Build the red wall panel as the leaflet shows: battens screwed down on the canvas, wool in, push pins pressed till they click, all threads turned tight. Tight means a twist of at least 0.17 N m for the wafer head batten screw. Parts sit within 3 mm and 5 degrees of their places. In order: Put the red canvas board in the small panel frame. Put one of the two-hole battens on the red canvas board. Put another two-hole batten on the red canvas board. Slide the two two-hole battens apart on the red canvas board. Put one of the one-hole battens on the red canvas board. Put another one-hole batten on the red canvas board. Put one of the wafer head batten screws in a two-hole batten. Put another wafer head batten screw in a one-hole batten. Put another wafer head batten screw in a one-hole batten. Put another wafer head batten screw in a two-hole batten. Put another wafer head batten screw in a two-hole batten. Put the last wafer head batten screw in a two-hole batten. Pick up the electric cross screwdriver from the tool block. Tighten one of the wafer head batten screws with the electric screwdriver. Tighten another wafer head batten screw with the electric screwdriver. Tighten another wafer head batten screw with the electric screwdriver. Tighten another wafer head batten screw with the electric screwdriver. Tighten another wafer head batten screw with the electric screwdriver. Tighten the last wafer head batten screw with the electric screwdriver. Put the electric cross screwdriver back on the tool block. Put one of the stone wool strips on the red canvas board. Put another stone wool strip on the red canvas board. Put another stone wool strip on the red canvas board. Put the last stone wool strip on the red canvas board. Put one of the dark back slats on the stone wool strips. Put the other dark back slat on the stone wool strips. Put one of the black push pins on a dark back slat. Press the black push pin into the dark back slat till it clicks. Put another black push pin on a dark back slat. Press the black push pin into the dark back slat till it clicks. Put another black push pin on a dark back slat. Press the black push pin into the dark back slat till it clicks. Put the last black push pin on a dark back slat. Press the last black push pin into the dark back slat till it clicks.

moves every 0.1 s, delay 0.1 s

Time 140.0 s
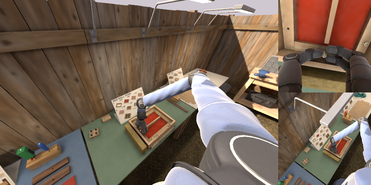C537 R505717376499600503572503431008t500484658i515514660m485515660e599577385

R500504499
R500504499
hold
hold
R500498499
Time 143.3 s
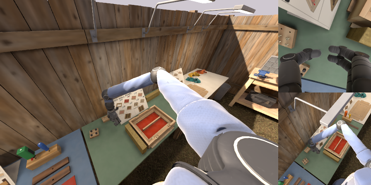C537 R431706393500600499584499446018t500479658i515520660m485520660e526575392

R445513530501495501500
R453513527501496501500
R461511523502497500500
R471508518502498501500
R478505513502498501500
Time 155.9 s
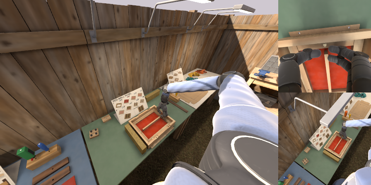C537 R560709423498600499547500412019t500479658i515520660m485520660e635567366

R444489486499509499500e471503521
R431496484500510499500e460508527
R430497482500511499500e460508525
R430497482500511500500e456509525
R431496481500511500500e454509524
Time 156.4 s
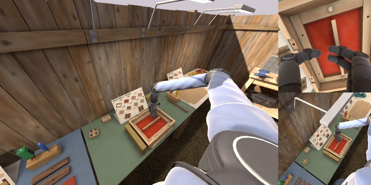C537 R529707415499600499531499405019t500479658i515520660m485520660e617570378

R432496482500511500500e451509523
R430495482500511500500
R430496482500511500500
R430496482500511500500
R431496482500511500500e444510515
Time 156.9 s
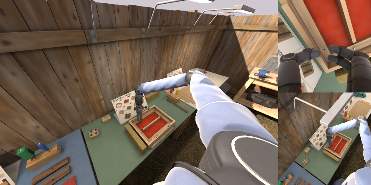C537 R489706405500600499509499400019t500479658i515520660m485520660e590575389

R431496482500511500500e441508513
R432496482500511500500e440509510
R431496482500511500500e439511507
R431496482501511500500e438511504
R430496483501511500500e437511501
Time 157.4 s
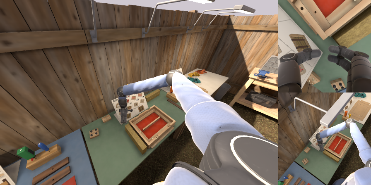C537 R457705397500600499490499400019t500479658i515520660m485520660e557579393

R430497487501512500500e435510498
R430500492500512500500e434511494
R432504504500513500500e433510491
R436508518501513500500
R444512532501512500500
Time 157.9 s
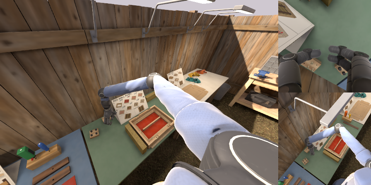C537 R422706397501600499467499405019t500479658i515520660m485520660e522584390

R453513540501511501500
R464513541502509501500
R472511537502508501500
R480508527502506501500
R485506520502504500500
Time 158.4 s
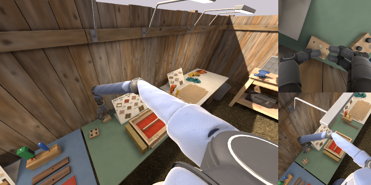C537 R403713416500600498452498412019t500479658i515520660m485520660e498589380

R491503512502502500500
R495501508
R499499504502501501500
hold
R501499499501500500500
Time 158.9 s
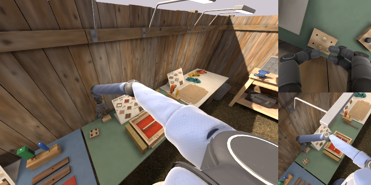C537 R400715420500600500450500413019t500479658i515520660m485520660e493590378

R500499499
hold
hold
hold
hold
R501498498
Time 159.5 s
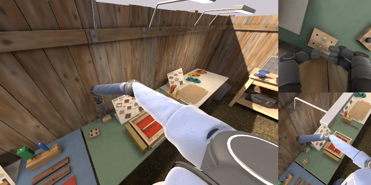C537 R400715420500600500450500413019t500479658i515520660m485520660e492590378

hold
R501499498
hold
hold
R500498499
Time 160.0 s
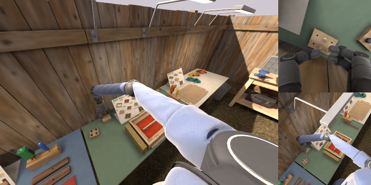C537 R400715420500600500450500413019t500479658i515520660m485520660e493590378

hold
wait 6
R507500494
R514502490
R520506487
R521510487
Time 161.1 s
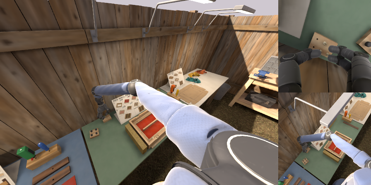C537 R405716417500600501450501413019t500479658i515520660m485520660e500591381

R514514490
R505516495e495508496
R499513498e490507494
R499508499
R501507498
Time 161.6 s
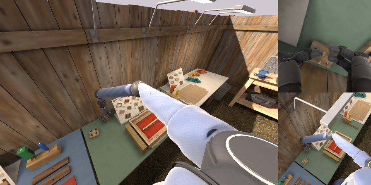C537 R409724415500600500450500413019t500479658i515520660m485520660e502594381

R501504499
R500502499
hold
hold
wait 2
Rt500506501i500495500m500496501
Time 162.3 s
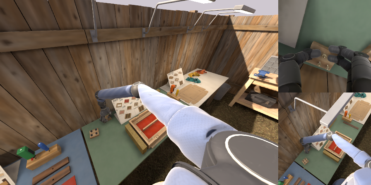C537 R409725415500600500450500413019t500478658i515520660m485520660e502595381

hold
Rt500506500i500495500m500495500
Rt500500499i500499500m500499500
Rt500500499i500499499m500499499
hold
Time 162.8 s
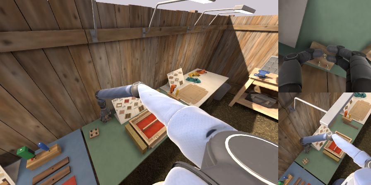C537 R409725415500600500450500413009t500484658i515515660m485515660e502595381

hold
R500493498
R500487498
R500480499
R501476498
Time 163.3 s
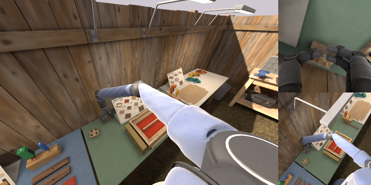C537 R409721415500600500450500413008t500484658i515514659m485515659e504593382

R506471490
R514467481500501500500
R525462470499502500500e536483515
R534459463499503500500e541468518
R547464469499503499500e547466517
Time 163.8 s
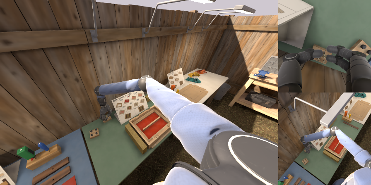C537 R418704404499600501448500415008t500484658i515514659m485515659e520582389

R557472482499503499500e553467514
R565485500498503499500e556474511
R567495514498503499500e557485507
R568503521498503499500e558496503
R567502524
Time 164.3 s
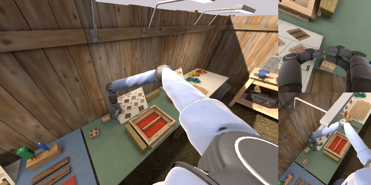C537 R451696406500600501444500417008t500484658i515514659m485515659e551570395

R565502523499502500500
R566501523500503499500
R566501522500503499500e554498492
R567502522500503499500e553496490
R566502523500503500500e550495489
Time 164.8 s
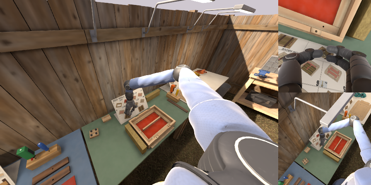C537 R486699419500600500440500420008t500484658i515514659m485515659e581569392

R565503522500502500500
R566502523500502499500
R565501523500503499500
R564501522501503500500
R562502521501503500500
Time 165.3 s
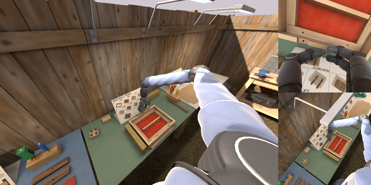C537 R520701432500600500436500423008t500484658i515514659m485515659e605567384

R552507517
R540512514500501499500
R523516508500501499500
R510518503
R502515499
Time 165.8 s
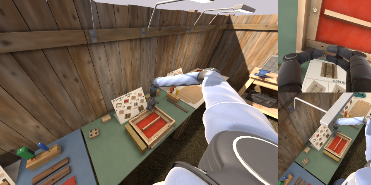C537 R537708439500600499434500425008t500484658i515514659m485515659e613570380

R500508499
R500502499
R500499498501500500500
R500498498
hold
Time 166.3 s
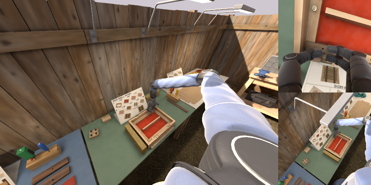C537 R538711439500600500434500425008t500484658i515514659m485515659e613572380

hold
hold
hold
R498498498
hold
hold
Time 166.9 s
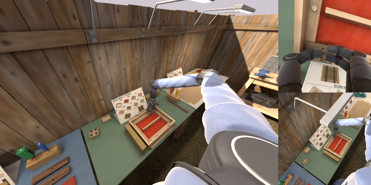C537 R537711438500600500434500425008t500484658i515514659m485515659e613572380

hold
hold
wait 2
R501503499502500499500
R502507500504500497500
R503510499504500497500
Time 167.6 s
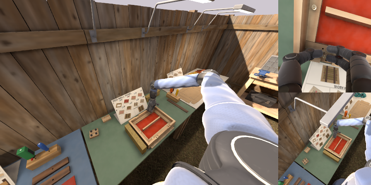C537 R538713439502600503434504425008t500484658i515514659m485515659e612573380

R501509499503500498500
R501507499502500498500
R500504499
hold
hold
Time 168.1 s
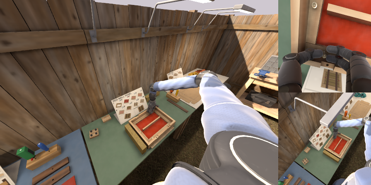C537 R539717439505600505435507425008t500484658i515514659m485515659e611574380

hold
hold
R499500500
R498502500
R498503500
